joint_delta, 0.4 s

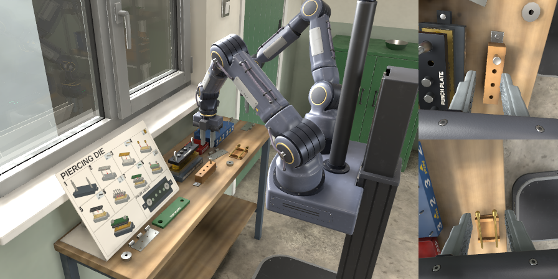R joints 28 24 12 111 -35 44 -82, 400 -339 172, 0 0 -100, -100 1 0, 40. L joints -28 59 2 85 -26 49 -42, 477 -43 130, 0 0 -100, -100 1 0, 30. Torso joints 540. Base. Camera -135 1178 862, 39 -79 -46, -89 -45 1

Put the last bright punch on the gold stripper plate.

R500500500500500500501500 L492514494525494466520500 B500500500
